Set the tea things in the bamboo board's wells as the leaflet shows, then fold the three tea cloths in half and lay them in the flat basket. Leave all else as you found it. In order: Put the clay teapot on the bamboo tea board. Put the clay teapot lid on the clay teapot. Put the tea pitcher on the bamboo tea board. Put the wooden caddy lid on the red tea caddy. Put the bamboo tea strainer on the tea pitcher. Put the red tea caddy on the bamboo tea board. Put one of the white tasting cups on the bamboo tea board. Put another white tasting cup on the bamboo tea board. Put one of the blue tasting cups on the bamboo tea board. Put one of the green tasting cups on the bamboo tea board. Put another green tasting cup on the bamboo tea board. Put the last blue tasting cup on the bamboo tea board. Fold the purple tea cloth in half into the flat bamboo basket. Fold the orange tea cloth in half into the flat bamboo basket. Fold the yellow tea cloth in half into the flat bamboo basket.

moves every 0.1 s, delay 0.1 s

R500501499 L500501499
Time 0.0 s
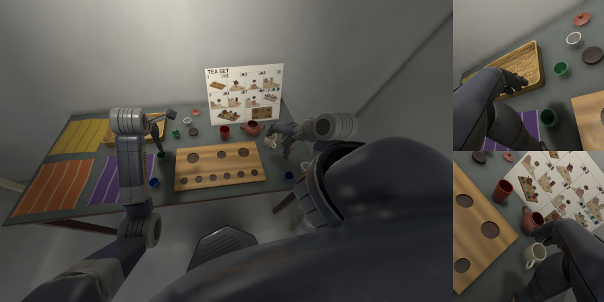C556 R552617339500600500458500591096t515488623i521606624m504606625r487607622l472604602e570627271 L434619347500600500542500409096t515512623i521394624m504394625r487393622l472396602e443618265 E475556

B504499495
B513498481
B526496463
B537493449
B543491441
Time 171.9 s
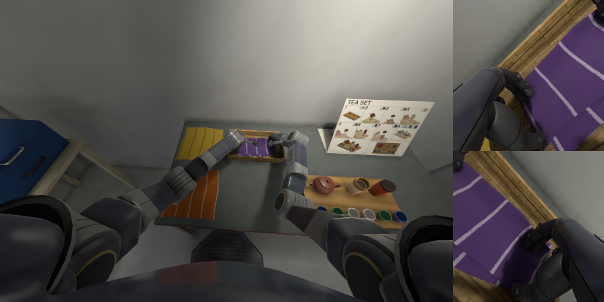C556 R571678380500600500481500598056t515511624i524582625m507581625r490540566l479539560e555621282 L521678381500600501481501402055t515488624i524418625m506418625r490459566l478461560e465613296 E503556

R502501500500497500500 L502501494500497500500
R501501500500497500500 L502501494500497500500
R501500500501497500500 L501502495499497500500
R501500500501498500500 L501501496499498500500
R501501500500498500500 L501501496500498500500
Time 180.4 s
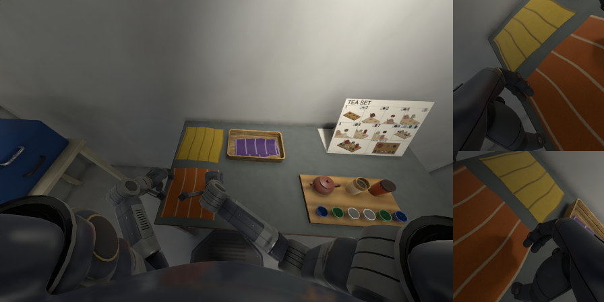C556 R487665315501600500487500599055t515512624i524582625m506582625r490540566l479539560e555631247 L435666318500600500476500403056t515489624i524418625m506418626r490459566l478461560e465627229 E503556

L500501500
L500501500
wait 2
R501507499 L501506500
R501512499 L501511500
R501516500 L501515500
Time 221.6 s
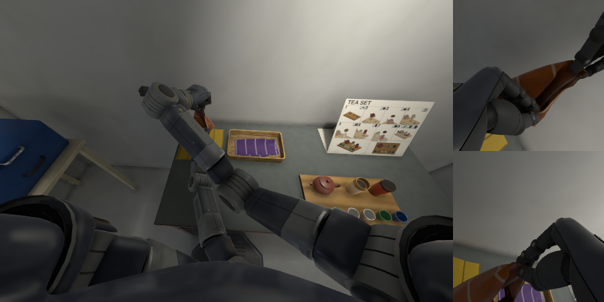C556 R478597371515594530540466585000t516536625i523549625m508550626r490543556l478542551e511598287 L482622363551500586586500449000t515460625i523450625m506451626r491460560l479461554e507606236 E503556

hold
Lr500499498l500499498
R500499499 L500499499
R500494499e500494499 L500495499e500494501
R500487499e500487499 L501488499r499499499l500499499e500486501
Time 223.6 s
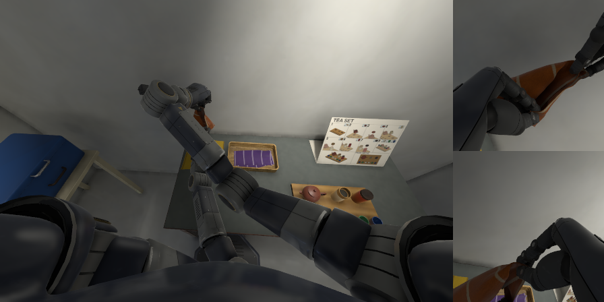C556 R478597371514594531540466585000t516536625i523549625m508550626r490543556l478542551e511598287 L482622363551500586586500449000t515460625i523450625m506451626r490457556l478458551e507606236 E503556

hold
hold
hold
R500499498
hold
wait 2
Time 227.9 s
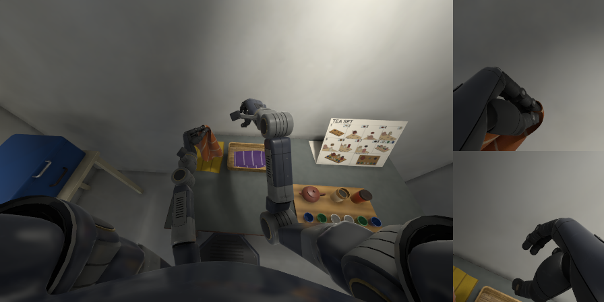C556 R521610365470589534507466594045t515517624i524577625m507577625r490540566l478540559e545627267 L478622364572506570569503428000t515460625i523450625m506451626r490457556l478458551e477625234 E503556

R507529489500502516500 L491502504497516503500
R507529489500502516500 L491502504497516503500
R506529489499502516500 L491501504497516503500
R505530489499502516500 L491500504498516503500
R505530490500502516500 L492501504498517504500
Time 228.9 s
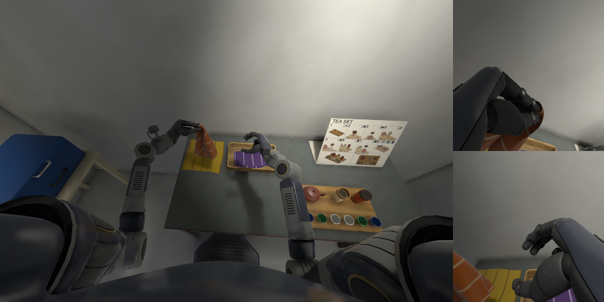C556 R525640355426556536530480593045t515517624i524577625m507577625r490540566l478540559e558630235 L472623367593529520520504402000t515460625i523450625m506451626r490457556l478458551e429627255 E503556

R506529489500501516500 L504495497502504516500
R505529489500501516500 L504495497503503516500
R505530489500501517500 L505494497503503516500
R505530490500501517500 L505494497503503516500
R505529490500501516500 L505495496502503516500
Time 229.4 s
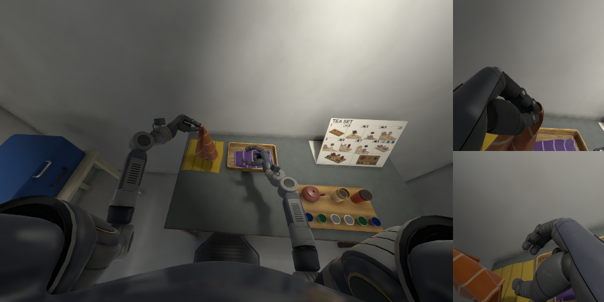C556 R528656349413532538537491593045t515517624i524577625m507577625r490540566l478540559e559630230 L474620366582555516510513401000t515460625i523451625m506451626r490457556l478458551e421624260 E503556

R505527490501501515500 L505495496502503515500
R504524491501501514500 L505495497503504515500e485490513
R503520493500501512500 L505495497503504516500
R502514495500501508500 L505496496502504516500
R501509496500500505500 L505496496502504515500
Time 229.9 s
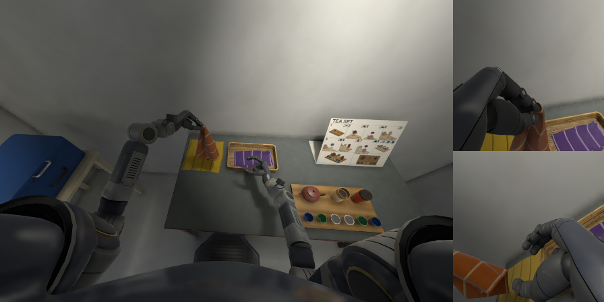C556 R530667346409510540540499592045t515517624i524577625m507577625r490540566l478540559e558630233 L475618364563577514499518402000t515460625i523451625m506451626r490457556l478458551e414619267 E503556

R501505497 L506495496502504515500
R501502499500500501500 L506495496502504516500
L506495497502504516500
L506496497502504516500e490483521
L506496496502505516500
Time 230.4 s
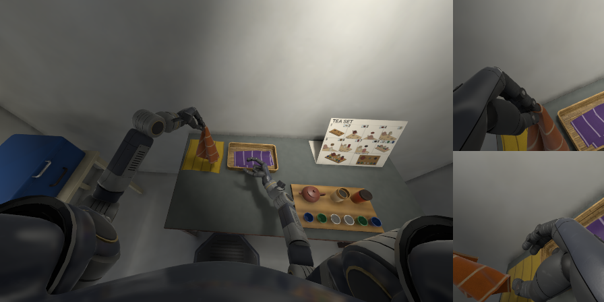C556 R530668345409508540540500592045t515517624i524577625m507577625r490540566l478540559e557630233 L477616363538591513485520403000t515460625i523451625m506451626r490457556l478458551e409611277 E503556

L506496496501505515500
L506497496501505515500
L506497496501504515500
L505497496501504513500
L504497497501504511500
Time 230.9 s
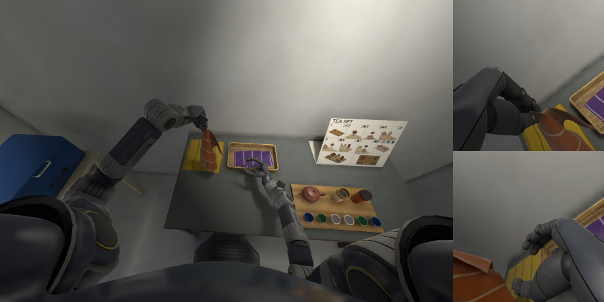C556 R530668345409508540540500592045t515517624i524577625m507577625r490540566l478540559e557630233 L479615361515598512473516405000t515460625i523451625m506451626r490457556l478458551e408604287 E503556

L503499498501503508500
L502500498501501505500
L501500498500501503500
hold
L500500499500500500500
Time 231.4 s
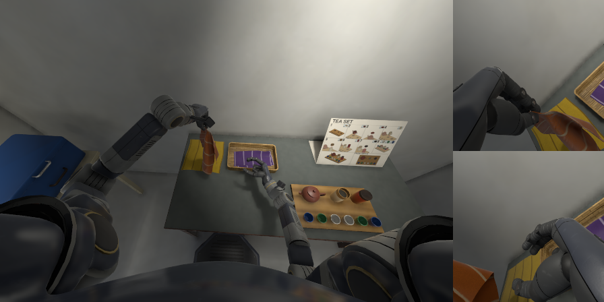C556 R530668345409508540540500592045t515517624i524577625m507577625r490540566l478540559e557630233 L480614361504599513468513406000t515460625i523451625m506452626r490457556l478458551e408599292 E503556

hold
hold
hold
hold
hold
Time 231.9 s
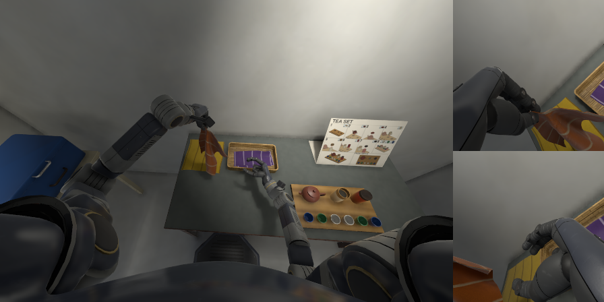C556 R530668345409508540540500592045t515517624i524577625m507577625r490540566l478540559e557630233 L480614361504599513468514406000t515460625i523451625m506452626r490457556l478458551e408600292 E503556

hold
hold
hold
hold
hold
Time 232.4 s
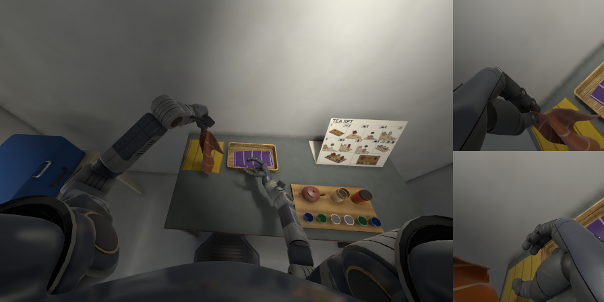C556 R530668345409508540540500592045t515517624i524577625m507577625r490540566l478540559e557630233 L480614361504599513468514406000t515460625i523451625m506452626r490457556l478458551e408600292 E503556

hold
hold
hold
hold
hold
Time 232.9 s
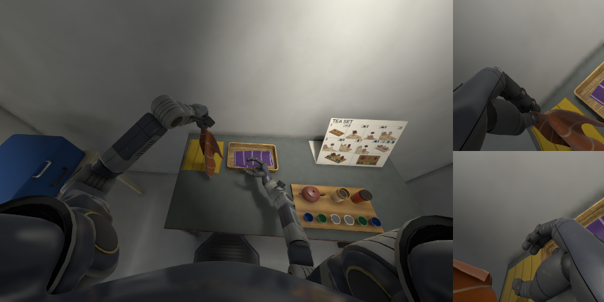C556 R530668345409508540540500592045t515517624i524577625m507577625r490540566l478540559e557630233 L480614361504599513468514406000t515460625i523451625m506452626r490457556l478458551e408600292 E503556

hold
hold
hold
hold
hold
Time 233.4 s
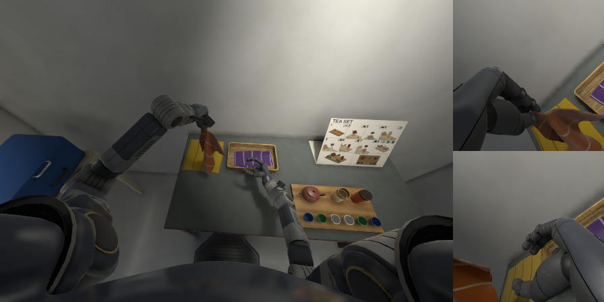C556 R530668345409508540540500592045t515517624i524577625m507577625r490540566l478540559e557630233 L480614361504599513468514406000t515460625i523451625m506452626r490457556l478458551e408600292 E503556

hold
hold
hold
hold
hold
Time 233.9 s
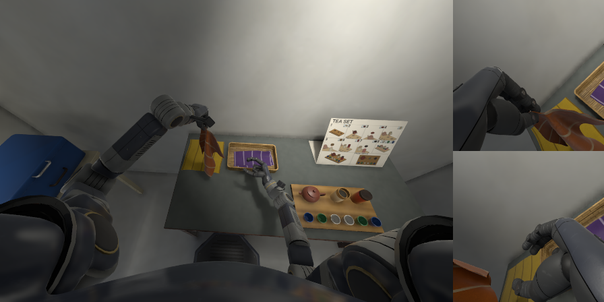C556 R530668345409508540540500592045t515517624i524577625m507577625r490540566l478540559e557630233 L480614361504599513468514406000t515460625i523451625m506452626r490457556l478458551e408600292 E503556

hold
hold
hold
hold
hold
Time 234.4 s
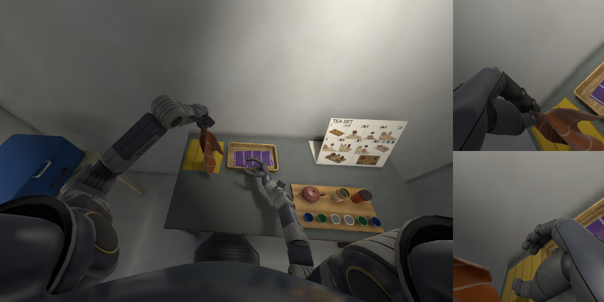C556 R530668345409508540540500592045t515517624i524577625m507577625r490540566l478540559e557630233 L480614361504599513468514406000t515460625i523451625m506452626r490457556l478458551e408600292 E503556

hold
hold
hold
hold
hold
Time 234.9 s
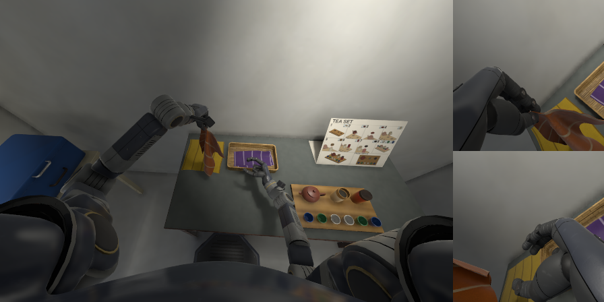C556 R530668345409508540540500592045t515517624i524577625m507577625r490540566l478540559e557630233 L480614361504599513468514406000t515460625i523451625m506452626r490457556l478458551e408600292 E503556

hold
hold
hold
hold
hold
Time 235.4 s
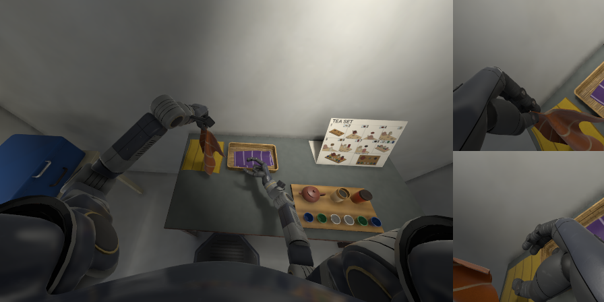C556 R530668345409508540540500592045t515517624i524577625m507577625r490540566l478540559e557630233 L480614361504599513468514406000t515460625i523451625m506452626r490457556l478458551e408600292 E503556

hold
hold
hold
hold
hold
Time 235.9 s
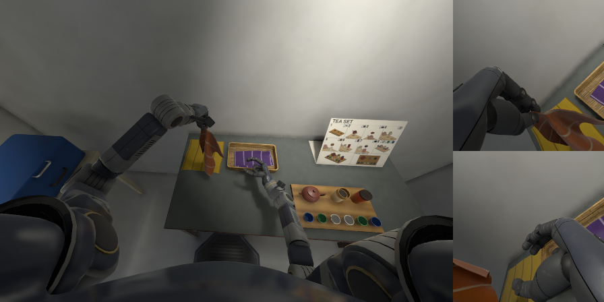C556 R530668345409508540540500592045t515517624i524577625m507577625r490540566l478540559e557630233 L480614361504599513468514406000t515460625i523451625m506452626r490457556l478458551e408600292 E503556

hold
hold
hold
hold
hold
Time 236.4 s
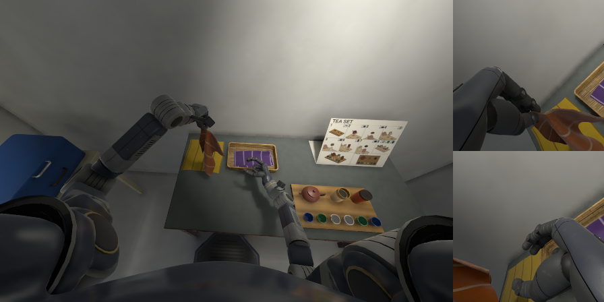C556 R530668345409508540540500592045t515517624i524577625m507577625r490540566l478540559e557630233 L480614361504599513468514406000t515460625i523451625m506452626r490457556l478458551e408600292 E503556

hold
hold
hold
hold
hold
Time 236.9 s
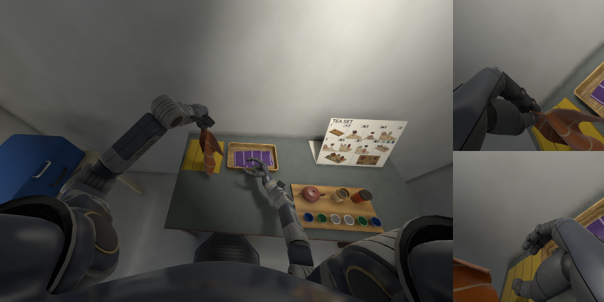C556 R530668345409508540540500592045t515517624i524577625m507577625r490540566l478540559e557630233 L480614361504599513468514406000t515460625i523451625m506452626r490457556l478458551e408600292 E503556

hold
hold
hold
hold
hold
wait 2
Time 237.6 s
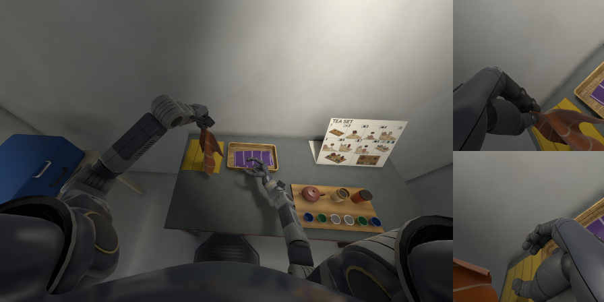C556 R530668345409508540540500592045t515517624i524577625m507577625r490540566l478540559e557630233 L480614361504599513468514406000t515460625i523451625m506452626r490457556l478458551e408600292 E503556

hold
hold
R495499499501502500500t500504500i500496500m500496500
R490498499501505500500t500505500m500495500
R485496498500507500500i500495500m500495500
R481494498500509500500t500505499i500498500m500498499r500500499
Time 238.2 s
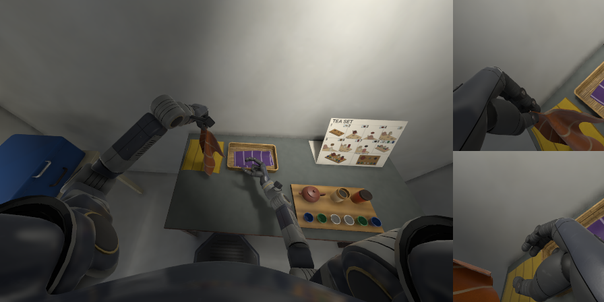C556 R526666345411508546546500589037t515521624i524573625m507572625r490540566l478540559e559630230 L480614361504599513468514406000t515460625i523451625m506452626r490457556l478458551e408600292 E503556

R478494498500510500500t500501500m500499500r500500499
R479496497500509500500t500507499i500497500m500497500e496498492
R483498498500507500500t500499500i500501500m500501500r500500501e487499493 L500501499
R488497500500506500500i500500501m500500501r500500501e482499495
R489497500500504500500i500501500m500501500e481498496
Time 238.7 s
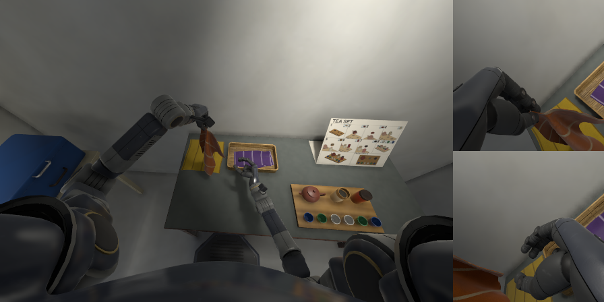C556 R517664345419509559559500581033t515524624i524572625m507571625r490540566l478540559e555629226 L480614361504599513468514406000t515460625i523451625m506452626r490457556l478458551e408600292 E503556

R490498500500503500500e480498497
R489498501500504500500e480498499
R487497504501504500500e480498502
R486498506501503500500e480498505
R486500507500502500500e482499507
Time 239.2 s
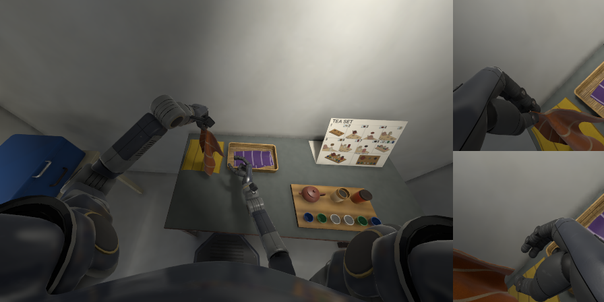C556 R511662347423508564564500577034t515522624i524571625m507571625r490540566l478540559e546628226 L480614361504599513468514406000t515460625i523451625m506452626r490457556l478458551e408600292 E503556

R487500508500502500500e485499508
R489500508e486499509
R490501509e485498509
R490501509e483497510
R489501508500501500500
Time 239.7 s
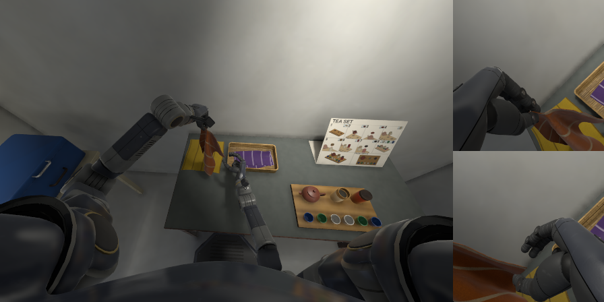C556 R504662353425508565565500576034t515522624i524571625m507571625r490540566l478540559e535627232 L480614361504599513468514406000t515460625i523451625m506452626r490457556l478458551e408600292 E503556

R490501507
R492501506
hold
hold
hold
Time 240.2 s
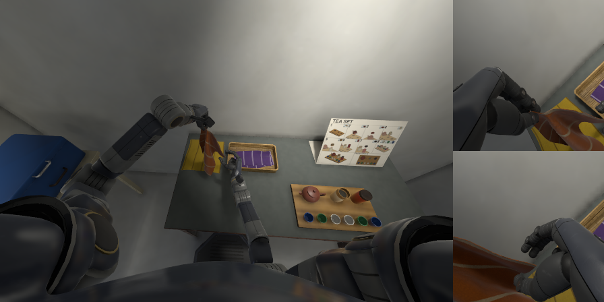C556 R500663356425508566566500575034t515522624i524571625m507571625r490540566l478540559e532626235 L480614361504599513468514406000t515460625i523451625m506452626r490457556l478458551e408600292 E503556

hold
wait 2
R501500498
hold
R500500499
hold
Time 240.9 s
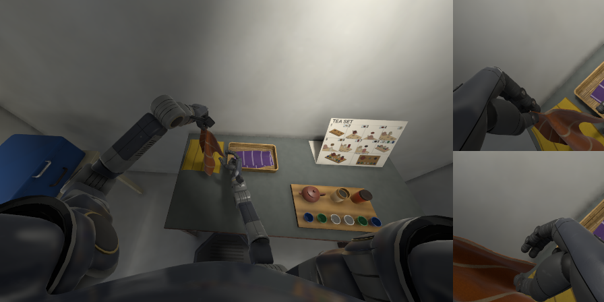C556 R500662355425508566566500575034t515522624i524571625m507571625r490540566l478540559e532626235 L480614361504599513468514406000t515460625i523451625m506452626r490457556l478458551e408600292 E503556

Rt500501500i500499500m500499500
Rt500504500i500496500m500496500
hold
Rt500504500i500496500m500496500
Rt500503500i500496500m500496500
Rt500503500i500496500m500496500
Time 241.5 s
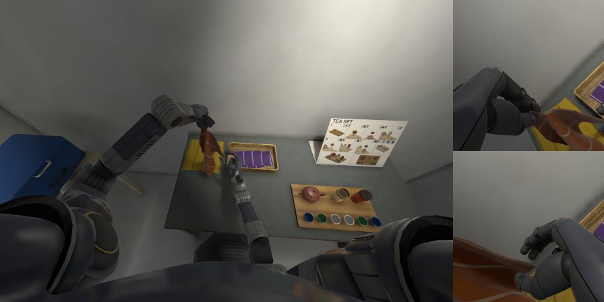C556 R500662355425508566566500575026t515527624i524567625m506567625r490540566l478540559e532626235 L480614361504599513468514406000t515460625i523451625m506452626r490457556l478458551e408600292 E503556

Rt500503500i500496500m500496500
Rt499503500i500495500m500496500
Rt499503500i500495500m500496500
Rt500503500i500495500m500495500
Rt500503500i500495500m500495500
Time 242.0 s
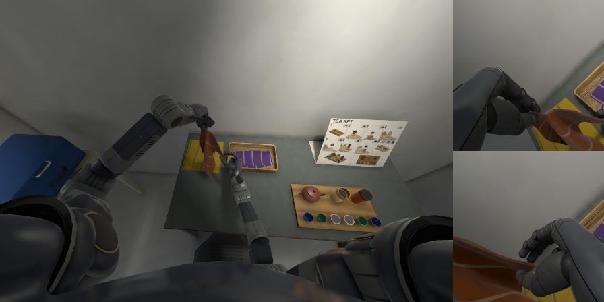C556 R500662355425508566566500575015t515531624i524560625m506560625r490540566l478540559e532626235 L480614361504599513468514406000t515460625i523451625m506452626r490457556l478458551e408600292 E503556

Rt500503500i500495500m500495500
Rt500503500i500495500m500495500
Rt500504500i500495500m500495500
Rt500504500i500496500m500495500
Rt500504500m500497500
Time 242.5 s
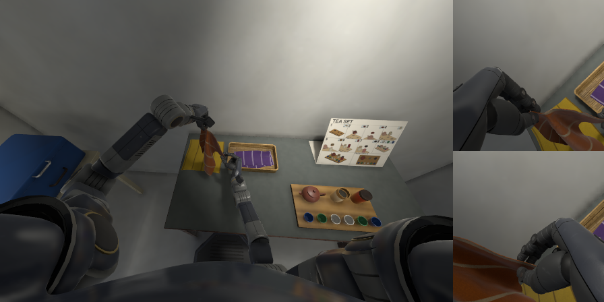C556 R500662355425508566566500575002t515536624i524553626m506553625r490540566l478540559e532626235 L480614361504599513468514406000t515460625i523451625m506452626r490457556l478458551e408600292 E503556

Rt500504500i500495499m500495500
Rt500504500
Rt500505500
Rt500507500
Rt500505499i499496499m499496499
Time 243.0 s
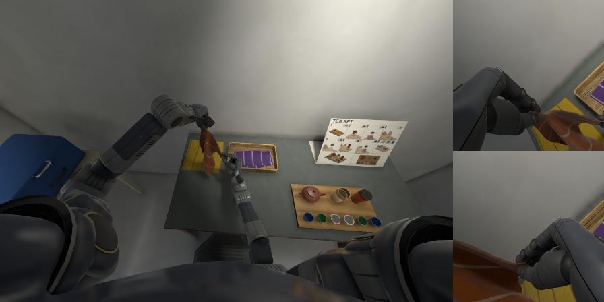C556 R500662355425508566566500575000t515538625i525549626m507549626r490540566l478540559e532626235 L480614361504599513468514406000t515460625i523451625m506452626r490457556l478458551e408600292 E503556

Rt501514495i497492497m499492496r500500498l501500499
Rt502522491i496489495m498488493r500500497l501500497
Rt503526489i495488494m498488492
Ri495489495m497488493r500500497
Rr500500497l500500498
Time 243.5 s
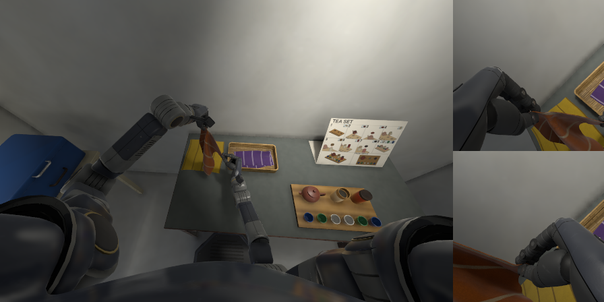C556 R500662355425508566566500575000t515539625i524548625m507548626r490540563l479540557e532626235 L480614361504599513468514406000t515460625i523451625m506452626r490457556l478458551e408600292 E503556

Rt503524490l500500498
Ri498488495r500500497l500501498
Rl500501498
Rr500501497l500501498
Ri495491496l500501498
